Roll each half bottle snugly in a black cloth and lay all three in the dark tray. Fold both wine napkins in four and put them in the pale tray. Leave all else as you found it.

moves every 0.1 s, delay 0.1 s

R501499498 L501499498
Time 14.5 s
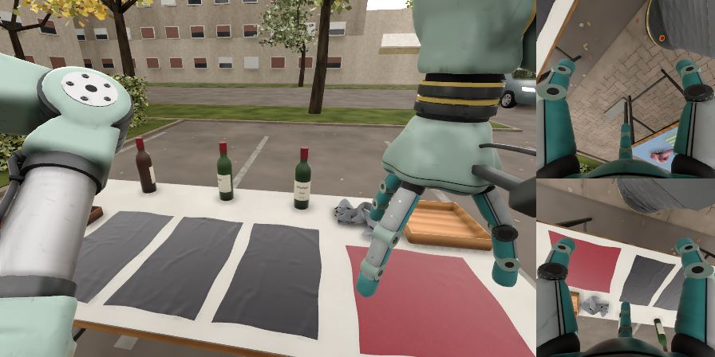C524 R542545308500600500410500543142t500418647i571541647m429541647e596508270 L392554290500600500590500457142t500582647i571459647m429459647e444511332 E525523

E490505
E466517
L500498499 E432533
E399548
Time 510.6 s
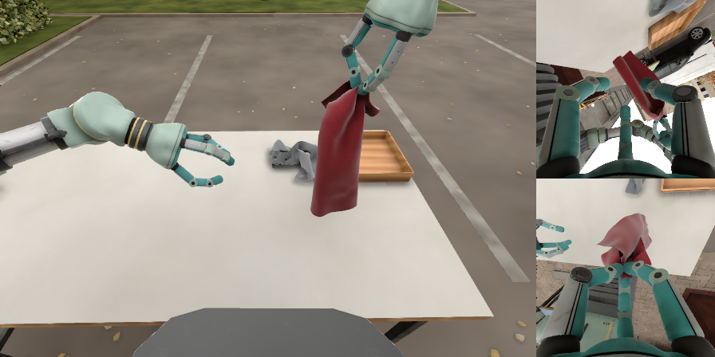C545 R542547355479598500585518450001t500488644i508500646m494501646e598521310 L478587353587549506495497600048t500532646i528484646m473484646e379557297 E500545

L518471498504494498500t500493499i493504499m508505498
L519472498504494498500t500500501i501500501m499499501
L520474498504494498500
L521475498504494498500
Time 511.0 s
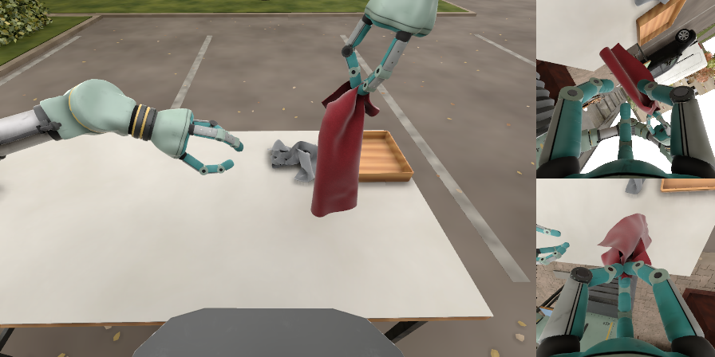C545 R542547355479598500585518450001t500488644i508500646m494501646e598521310 L485577353587546515488492599041t500529646i525486646m476486646e380552298 E500545

L522475498504493498500m498499501
L522476498504493498500t500501500
L522478498505493498500
R500498499 L523479498505494498500
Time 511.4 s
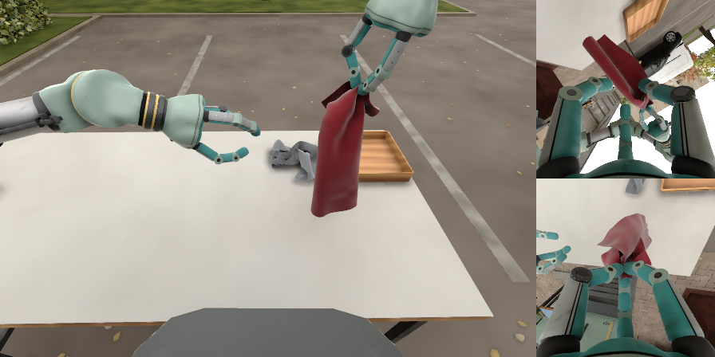C545 R542547355479598500585518450001t500488644i508500646m494501646e598521310 L493569353587543524479487597044t500530647i526485646m474485647e382545300 E500545

L524480498504494498500
L524482498504494498500e515472509
L524483498504494498500e518473510
L525484500503495498500e519477511
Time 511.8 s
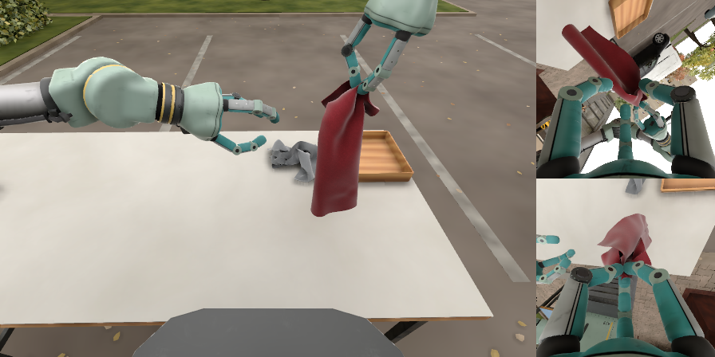C545 R542547355479598500585518450001t500488644i508500646m494501646e598521310 L501562353586539533472483594044t500530647i526485646m474485647e387535303 E500545

L527485502503495498500
L528486504503496498500
L528487506503495498500
L528488508503495498500
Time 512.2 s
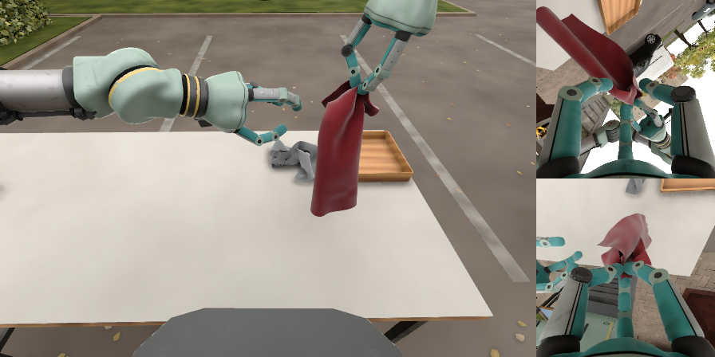C545 R542547355479598500585518450001t500488644i508500646m494501646e598521310 L511557355585536539466480592044t500530647i526485646m474485647e395533308 E500545

L526489507502495498500
R500499498 L522491506502496499500e523504515
L517493504502497499500e518502511
L512495503
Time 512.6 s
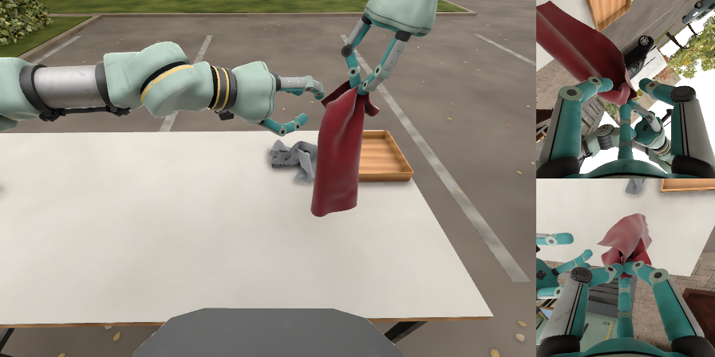C545 R542547355479598500585518450001t500488644i508500646m494501646e598521310 L519554358583534544461478590044t500530647i526485646m474485647e402535314 E500545

L507497501501499499500
hold
hold
hold
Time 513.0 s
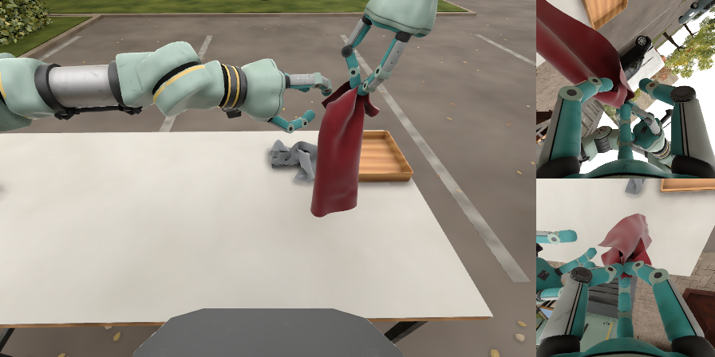C545 R542547355479598500585518450001t500488644i508500646m494501646e598521310 L521554358583533545460478589044t500530647i526485646m474485647e404536315 E500545

hold
L500499498
hold
L500500497
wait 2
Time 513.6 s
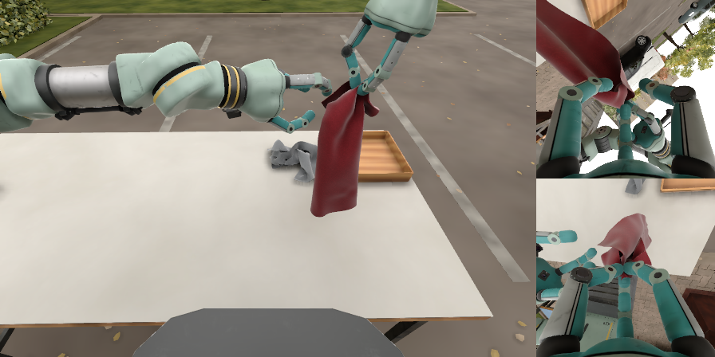C545 R542547355479598500585518450001t500488644i508500646m494501646e598521310 L521554358583533545460478589044t500530647i526485646m474485647e404536315 E500545

hold
L502500500
L504501502
L508503504
L511505506
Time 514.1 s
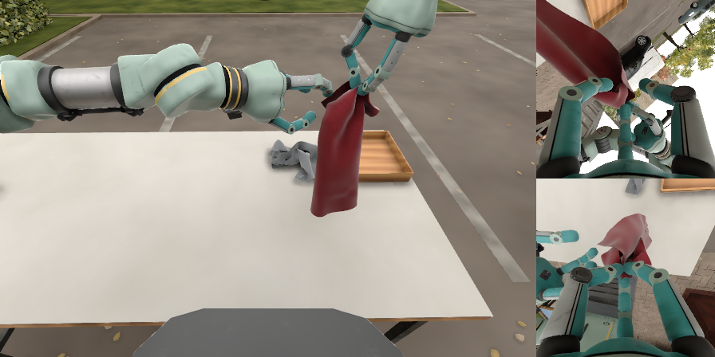C545 R542547355479598500585518450001t500488644i508500646m494501646e598521310 L522555359583533545460478589044t500530647i526485646m474485647e405537316 E500545

L512505507
L512505507
L512505507
L511506507
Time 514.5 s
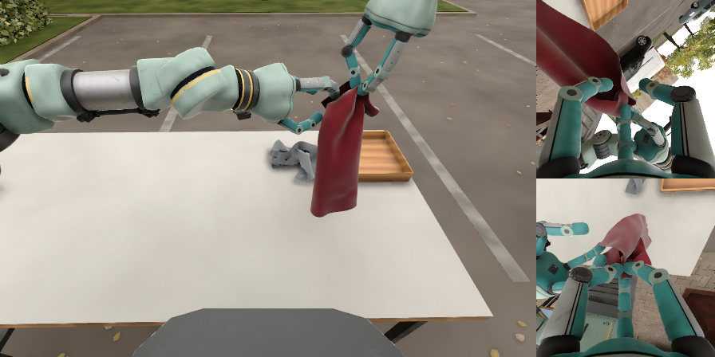C545 R542547355479598500585518450001t500488644i508500646m494501646e598521310 L527557362583533545460478589044t500530647i526485646m474485647e410539318 E500545

L510504505e512500505
L507503504e510500504
hold
hold
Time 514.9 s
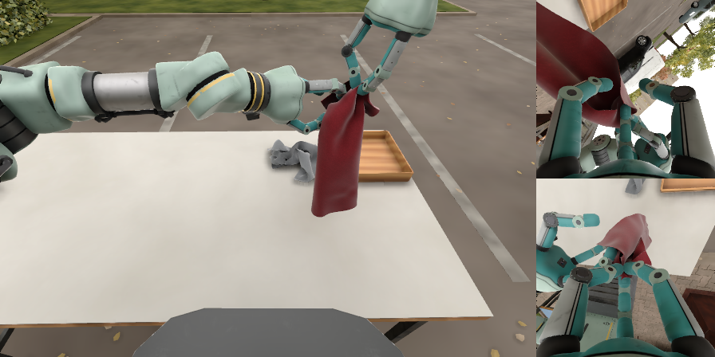C545 R542547355479598500585518450001t500488644i508500646m494501646e598521310 L530559364583533545460478589044t500530647i526485646m474485647e413539320 E500545

hold
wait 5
L499498499t500498500i498501500m502502500
Lt500495500i496502500m505503500
hold
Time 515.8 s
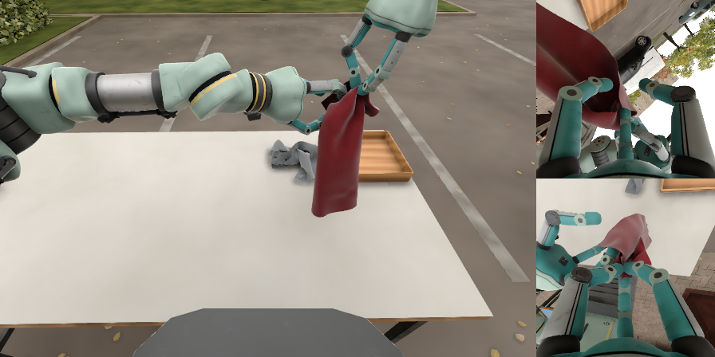C545 R542547355479598500585518450001t500488644i508500646m494501646e598521310 L530559364583533545460478589042t500529647i525486646m475485647e413539320 E500545

Lt500495500i496502500m505503500
Lt500495500i496502500m505503500
Lt500495500i496502500m505503500
Lt500495500i496502500m505503500
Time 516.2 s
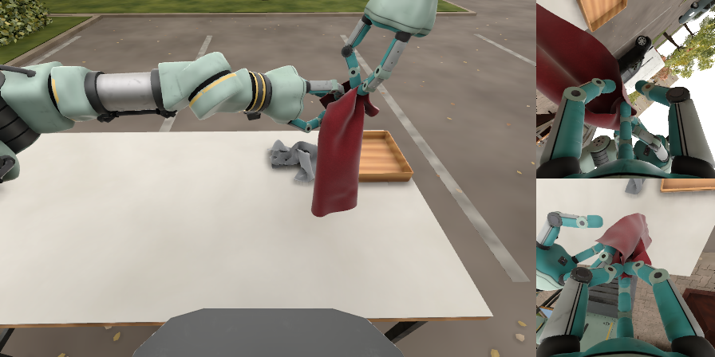C545 R542547355479598500585518450001t500488644i508500646m494501646e598521310 L530559365583533545460478589030t500523647i521488646m481489647e413539320 E500545

Lt500495500i496502500m505503500
Lt500495500i496502500m505503500
Lt500495500i496502500m505503500
Lt500495500i496502500m505503499
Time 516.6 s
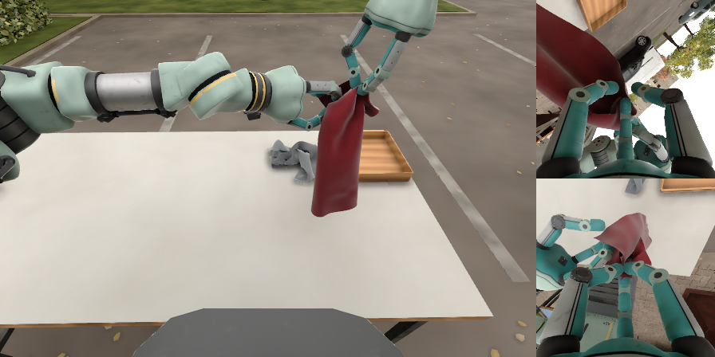C545 R542547355479598500585518450001t500488644i508500646m494501646e598521310 L530559365583533545460478589018t500517647i516491646m486492647e413539320 E500545

Lt500495500i496502500m505503499
Lt500495500i496502500m505503500
Lt500495500i496503500
Lt500495500i496503500m504502500
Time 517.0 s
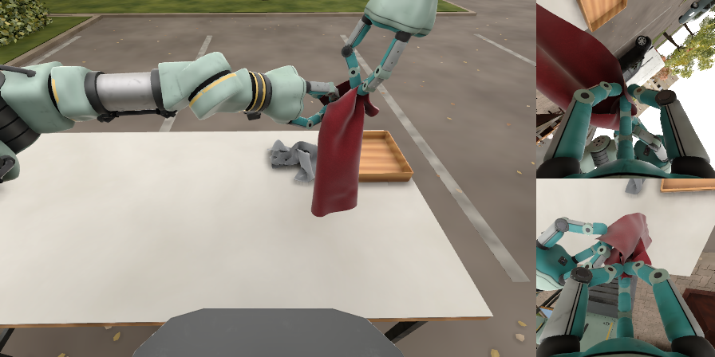C545 R542547355479598500585518450001t500488644i508500646m494501646e598521310 L530559365583533545460478589007t500510647i512493647m492495647e413539320 E500545

Lt500495500i496503500m505503500
Lt500494499i495503500m506504499
Lt500492499i495503500m507505499
Lt500497498i495503499m503503497
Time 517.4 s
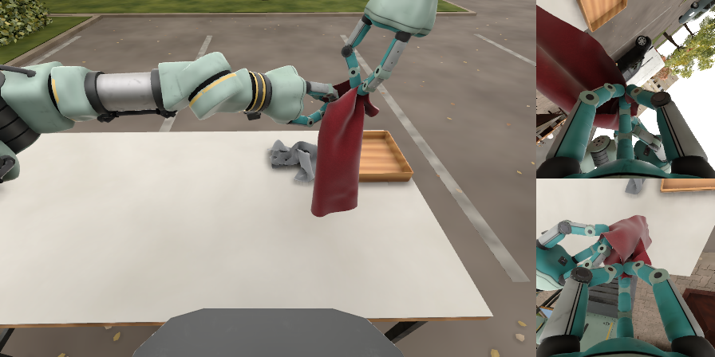C545 R542547355479598500585518450001t500488644i508500646m494501646e598521310 L530559365583533545460478589002t500509649i508495647m493494649e413539320 E500545

Li494504499m503503497
Li493504498
Lt500493497i496503497m506505496
Lt500488495i490507493m513509493
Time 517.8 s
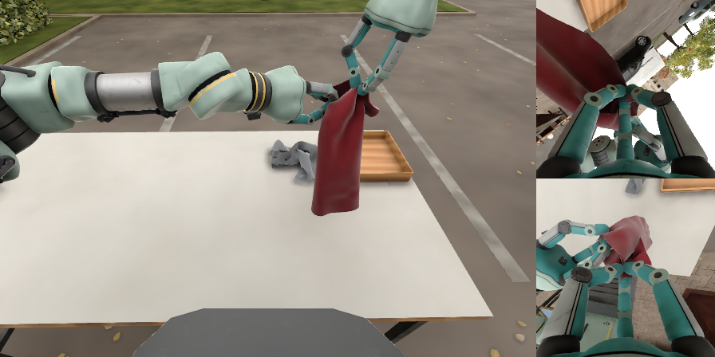C545 R542547355479598500585518450001t500488644i508500646m494501646e598521310 L530559365583533545460478589001t500510648i506496648m493495648e413539320 E500545

Lt500483491i484510487m519512487
Lt500481490i482512486m522514485
hold
hold
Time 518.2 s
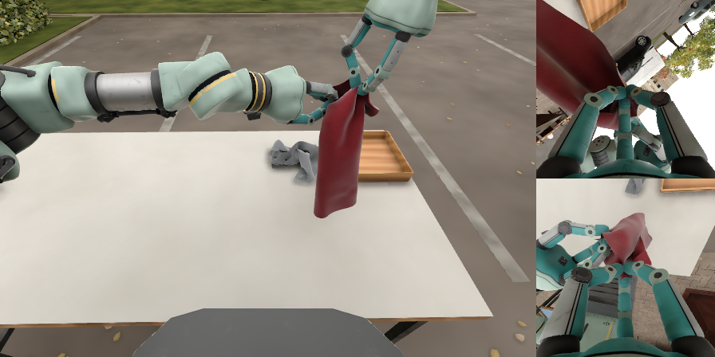C545 R542547355479598500585518450001t500488644i508500646m494501646e598521310 L530559365583533545460478589000t500508648i504496646m494494648e413539320 E500545

hold
hold
hold
hold
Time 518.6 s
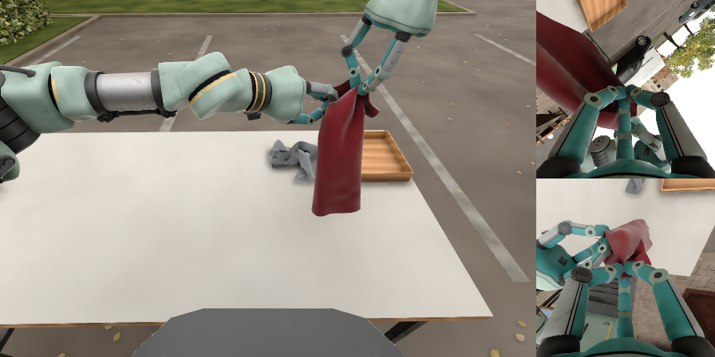C545 R542547355479598500585518450001t500488644i508500646m494501646e598521310 L530559365583533545460478589000t500508648i504496646m494494648e413539320 E500545

hold
hold
hold
hold
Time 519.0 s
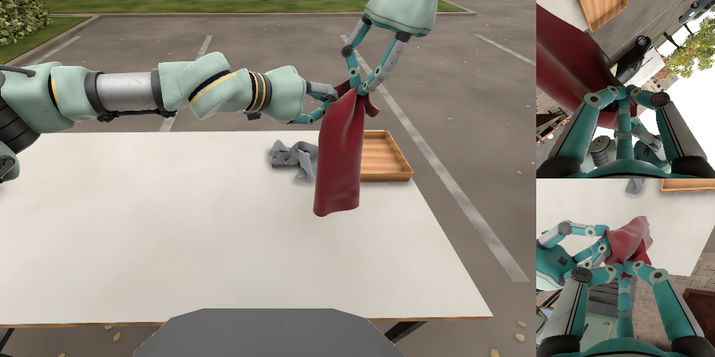C545 R542547355479598500585518450001t500488644i508500646m494501646e598521310 L530559365583533545460478589000t500508648i504496646m494494648e413539320 E500545

hold
hold
hold
hold
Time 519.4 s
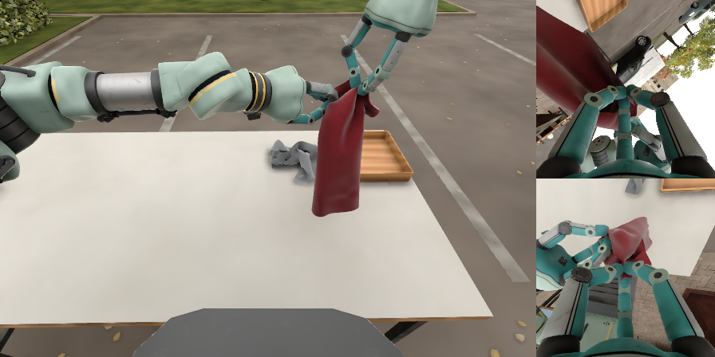C545 R542547355479598500585518450001t500488644i508500646m494501646e598521310 L530559365583533545460478589000t500508648i504496646m494494648e413539320 E500545

hold
hold
hold
hold
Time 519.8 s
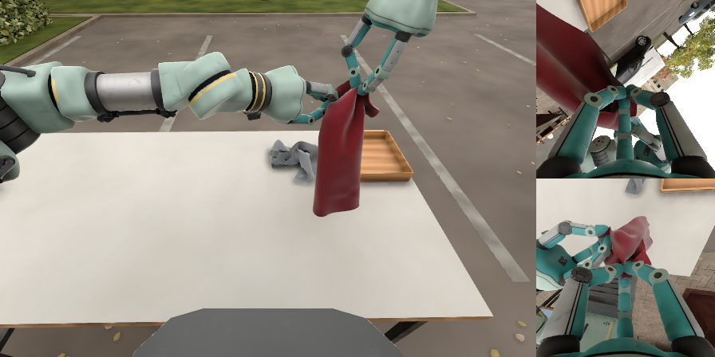C545 R542547355479598500585518450001t500488644i508500646m494501646e598521310 L530559365583533545460478589000t500508648i504496646m494494648e413539320 E500545

hold
hold
hold
hold
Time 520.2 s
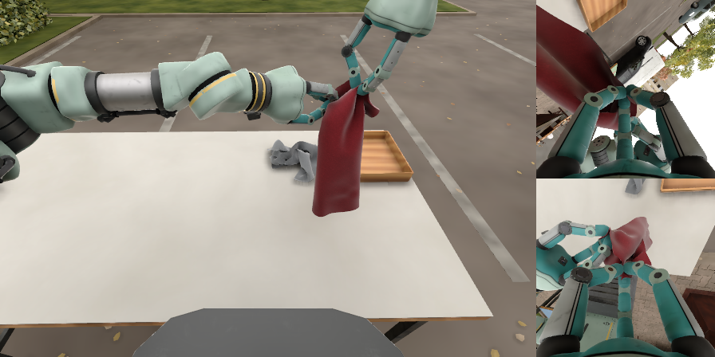C545 R542547355479598500585518450001t500488644i508500646m494501646e598521310 L530559365583533545460478589000t500508648i504496646m494494648e413539320 E500545

hold
hold
hold
hold
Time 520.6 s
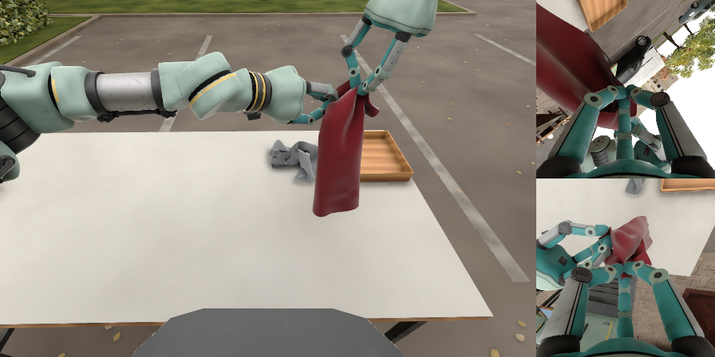C545 R542547355479598500585518450001t500488644i508500646m494501646e598521310 L530559365583533545460478589000t500508648i504496646m494494648e413539320 E500545

hold
hold
hold
hold
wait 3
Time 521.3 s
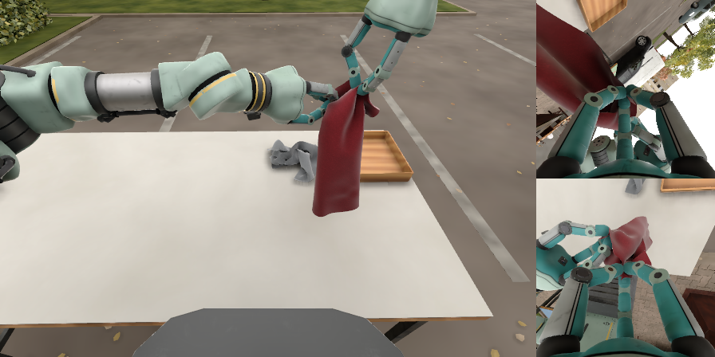C545 R542547355479598500585518450001t500488644i508500646m494501646e598521310 L530559365583533545460478589000t500508648i504496646m494494648e413539320 E500545

hold
hold
hold
hold
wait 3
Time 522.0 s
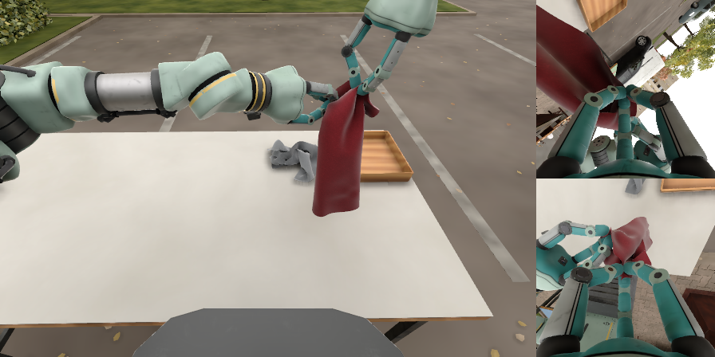C545 R542547355479598500585518450001t500488644i508500646m494501646e598521310 L530559365583533545460478589000t500508648i504496646m494494648e413539320 E500545

hold
hold
hold
hold
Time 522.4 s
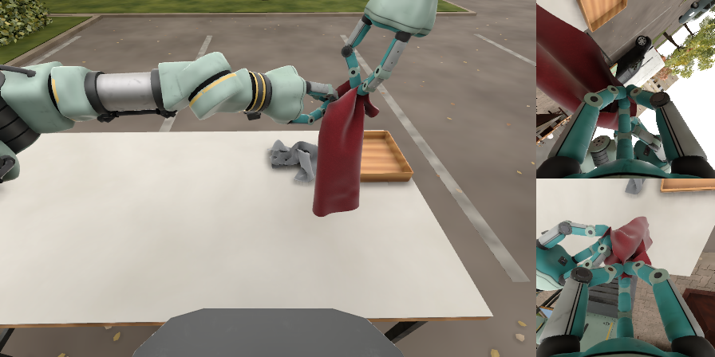C545 R542547355479598500585518450001t500488644i508500646m494501646e598521310 L530559365583533545460478589000t500508648i504496646m494494648e413539320 E500545

hold
hold
hold
hold
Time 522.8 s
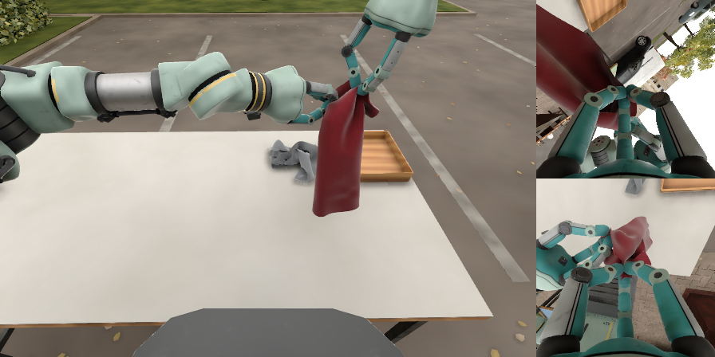C545 R542547355479598500585518450001t500488644i508500646m494501646e598521310 L530559365583533545460478589000t500508648i504496646m494494648e413539320 E500545

hold
hold
hold
hold
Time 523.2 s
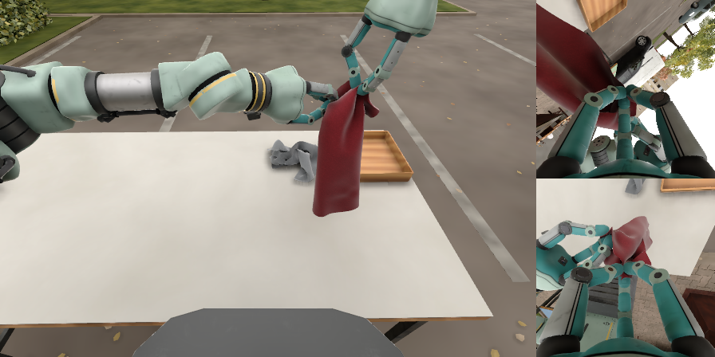C545 R542547355479598500585518450001t500488644i508500646m494501646e598521310 L530559365583533545460478589000t500508648i504496646m494494648e413539320 E500545

hold
hold
hold
hold
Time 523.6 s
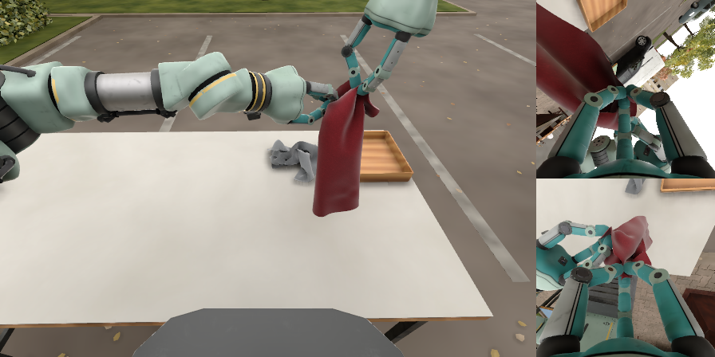C545 R542547355479598500585518450001t500488644i508500646m494501646e598521310 L530559365583533545460478589000t500508648i504496646m494493648e413539320 E500545

hold
hold
hold
hold
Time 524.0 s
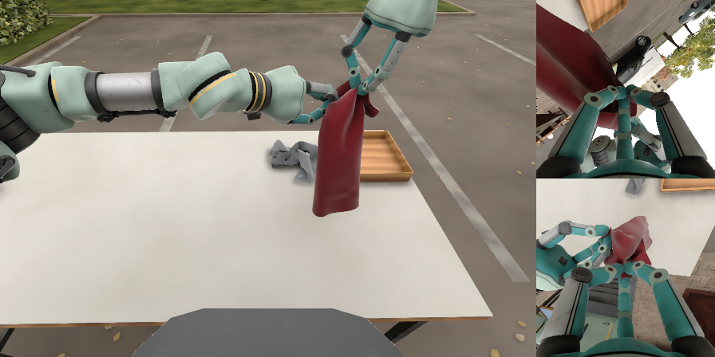C545 R542547355479598500585518450001t500488644i508500646m494501646e598521310 L530559365583533545460478589000t500508648i504496646m494493648e413539320 E500545

hold
hold
hold
hold
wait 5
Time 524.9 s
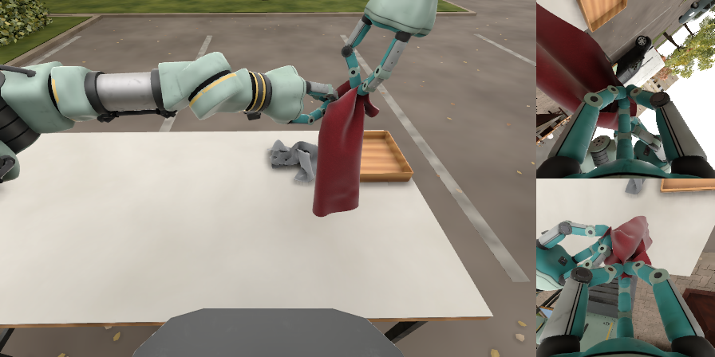C545 R542547355479598500585518450001t500488644i508500646m494501646e598521310 L530559365583533545460478589000t500508648i504496646m494493648e413539320 E500545

hold
hold
hold
hold
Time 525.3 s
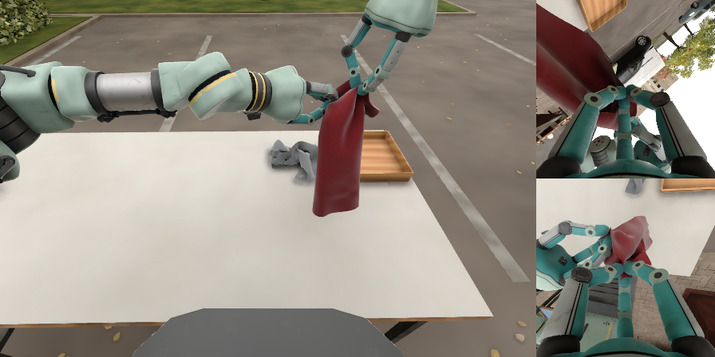C545 R542547355479598500585518450001t500488644i508500646m494501646e598521310 L530559365583533545460478589000t500508648i504496646m494493648e413539320 E500545

hold
hold
hold
hold
hold
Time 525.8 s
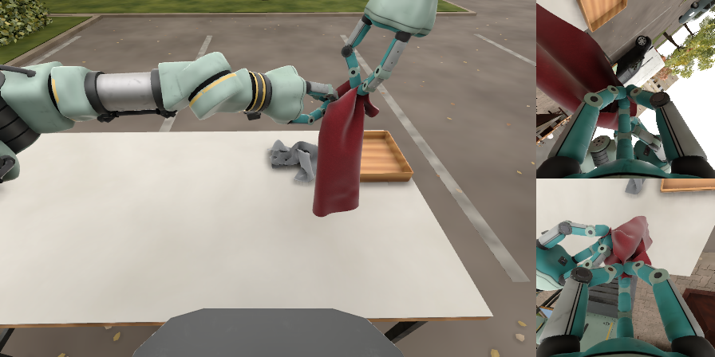C545 R542547355479598500585518450001t500488644i508500646m494501646e598521310 L530559365583533545460478589000t500508648i504496646m494493648e413539320 E500545

hold
hold
hold
hold
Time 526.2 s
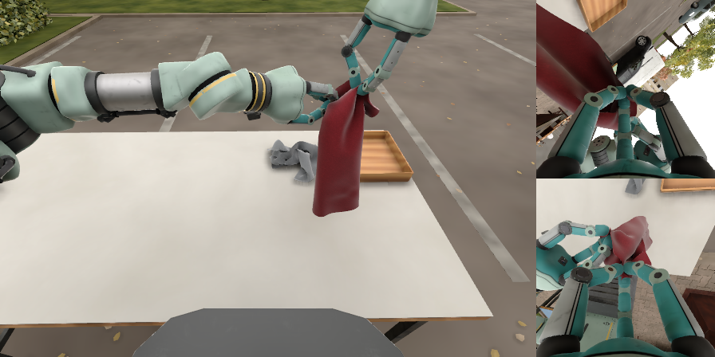C545 R542547355479598500585518450001t500488644i508500646m494501646e598521310 L530559365583533545460478589000t500508648i504496646m494493648e413539320 E500545

hold
hold
hold
hold
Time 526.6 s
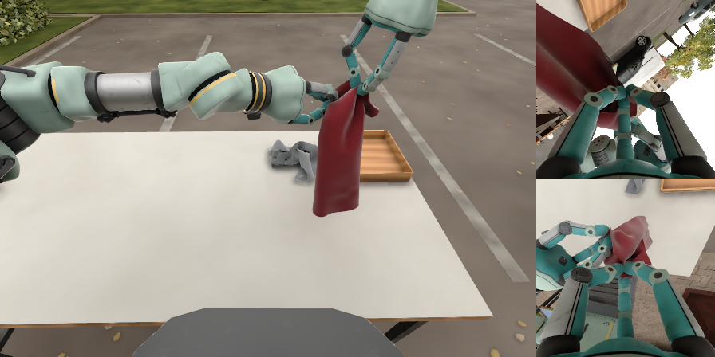C545 R542547355479598500585518450001t500488644i508500646m494501646e598521310 L530559365583533545460478589000t500508648i504496646m494493648e413539320 E500545

hold
hold
hold
hold
hold
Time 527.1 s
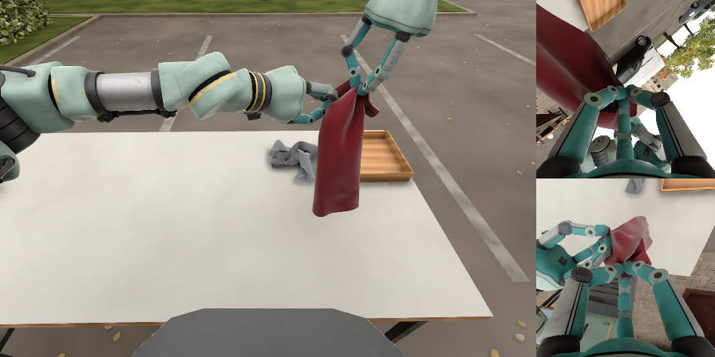C545 R542547355479598500585518450001t500488644i508500646m494501646e598521310 L530559365583533545460478589000t500508648i504496646m494493648e413539320 E500545

hold
hold
hold
hold
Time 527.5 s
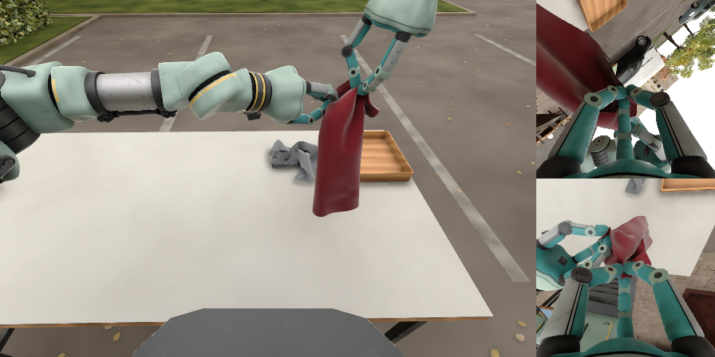C545 R542547355479598500585518450001t500488644i508500646m494501646e598521310 L530559365583533545460478589000t500508648i504496646m494493648e413539320 E500545

hold
hold
hold
hold
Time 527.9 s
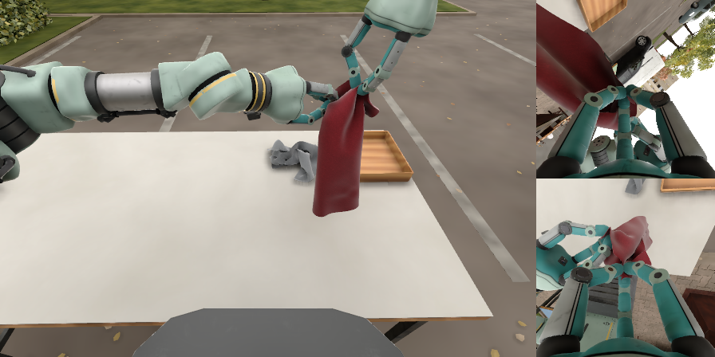C545 R542547355479598500585518450001t500488644i508500646m494501646e598521310 L530559365583533545460478589000t500508648i504496646m494493648e413539320 E500545

hold
Rt500515491i472489478m525488479
Rt500506496i485496489m512495490
Rt500493501i505507498m493506499
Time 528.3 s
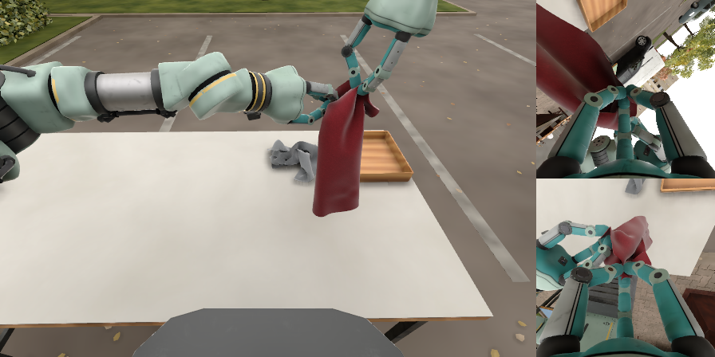C545 R542547355479598500585518450001t500488644i508500646m494501645e598521310 L530559365583533545460478589000t500508648i504496646m494493648e413539320 E500545

Rt500486503i514513501m483512501
Rt500484504i516514502m481513502
Rt500491502
Ri506504501m494503501
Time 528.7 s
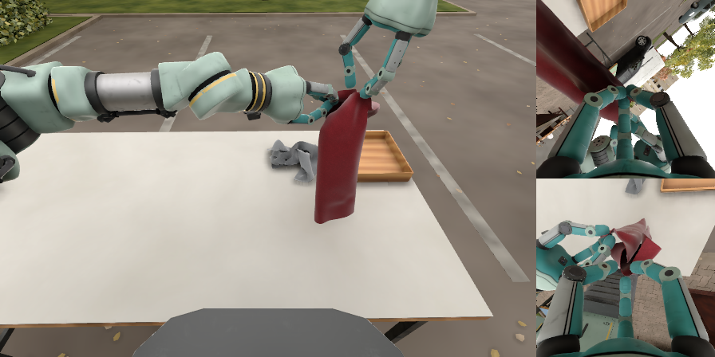C545 R542547355479598500585518451033t500474647i520512646m479512646e598521310 L530559365583533545460478589000t500508648i504496646m494493648e413539320 E500545

Ri501500500m499500500
Rm501499500
hold
hold
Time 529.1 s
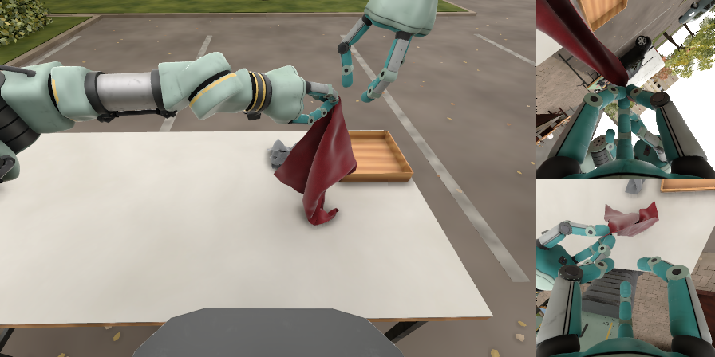C545 R542547355479598500585518451038t500473647i523514647m476514646e598521310 L530559365583533545460478589000t500508648i504496646m494493648e413539320 E500545

hold
hold
hold
R499498498
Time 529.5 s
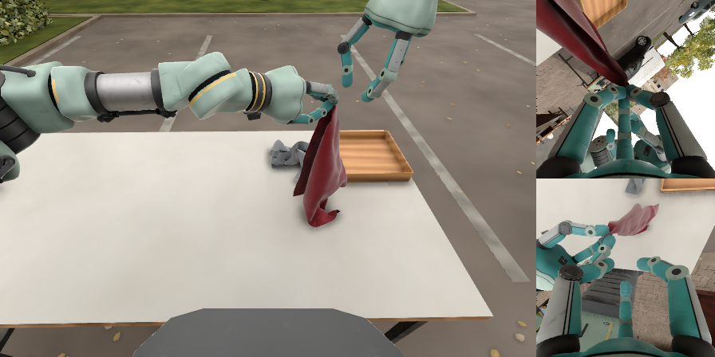C545 R542547355479598500585518451038t500473647i523513647m477513646e598521310 L530559365583533545460478589000t500508648i504497646m494493648e413539320 E500545

hold
hold
hold
hold
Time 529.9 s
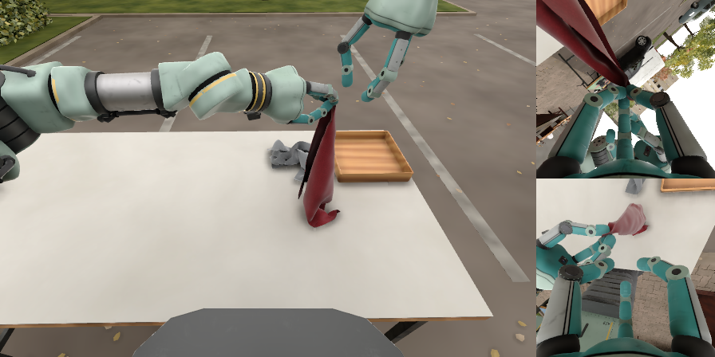C545 R542547355479598500585518450038t500473647i523513647m477513646e598521310 L530559365583533545460478589000t500508648i504497646m494493648e413539320 E500545

R503501499500500501500t500492500i507504500m493504500 L498499498
R507503499500500502500t500489500i509505500m491505500 L497499498
R513507499500501503500t500491500m492505500 L495499498
R517510498500501504500 L494499498499500501500
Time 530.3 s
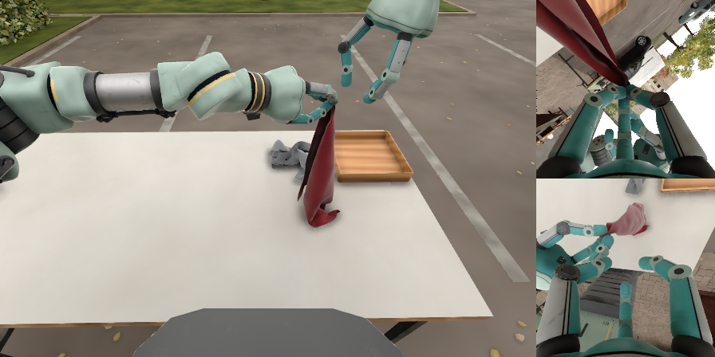C545 R544548355478597500585519451052t500465647i529517647m470517646e600523309 L529559364583533545460478589000t500508648i504497646m494493648e412539319 E500545

R521515498499504505500 L492497497498502503500
R524519498497508506500 L490493496497504504500
R526524497496512506500 L489487494496505505500
R526526495495514506500 L488482492495505506500
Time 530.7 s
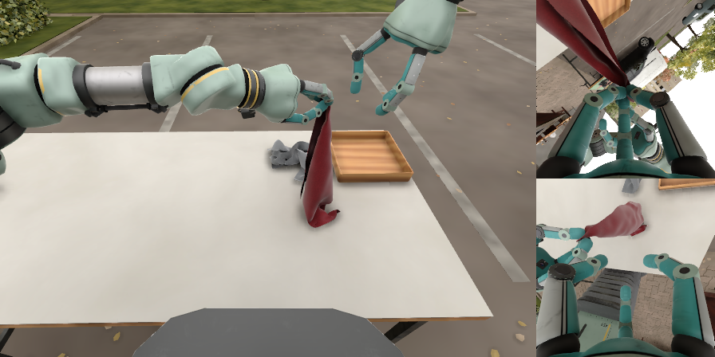C545 R551554355472596500580524445058t500463647i532518647m468519647e609531306 L526558364583537542464479591000t500508648i504497646m494493648e410531317 E500545

R525528494495514506500 L489476491495506507500e500458486
R524529494494514506500 L489474489495506507500e500470489
R520529495495514506500 L491473487494507506500
R517527495495514506500 L491475487494507506500
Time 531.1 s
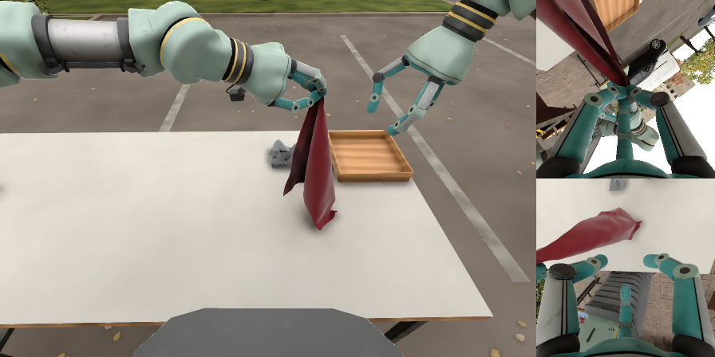C545 R560565353464593499567525430058t500463647i532518647m468519647e618541300 L522550361582546534472482594000t500508648i504497646m494493649e409519312 E500545

R511524496494513506500 L492477489494507506500
R507521498493512508500 L492481491495506506500
R502518498493510511500 L493483492496505505500
R501517499492509513500 L493485493497504504500
